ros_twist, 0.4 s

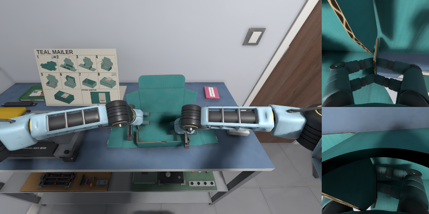R 499 -98 856, 42 -1 -91, 1 100 0, 0, tips 18 -8 105, 19 5 104, -19 6 103, -19 -7 103. L 533 98 897, 56 -17 -81, 10 99 -14, 0, tips 19 7 107, 19 -5 108, -19 -5 107, -19 3 105. Base. Head 0 45. Camera 129 0 1380, 71 0 -70, 0 -100 0

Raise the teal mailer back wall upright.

right_twist: {linear: {x: 0.000, y: -0.003, z: 0.016}, angular: {x: 0.00, y: 0.00, z: 0.03}}
right_gripper: {position: 0.008}
right_thumb: {thumb_x: 0.000, thumb_y: -0.034, thumb_z: 0.016}
right_index: {index_x: 0.000, index_y: 0.045, index_z: 0.024}
right_middle: {middle_x: 0.000, middle_y: 0.043, middle_z: 0.022}
right_ring: {ring_x: 0.000, ring_y: -0.046, ring_z: 0.023}
left_twist: {linear: {x: 0.002, y: -0.001, z: -0.001}, angular: {x: 0.00, y: 0.00, z: 0.00}}
left_gripper: {position: 0.000}
left_thumb: {thumb_x: 0.000, thumb_y: 0.000, thumb_z: 0.000}
left_index: {index_x: 0.000, index_y: 0.000, index_z: 0.000}
left_middle: {middle_x: 0.000, middle_y: 0.000, middle_z: 0.000}
left_ring: {ring_x: 0.000, ring_y: 0.000, ring_z: 0.000}
cmd_vel: {linear: {x: 0.000, y: 0.000}, angular: {z: 0.000}}
head: {pan: 0.00, tilt: 0.00}
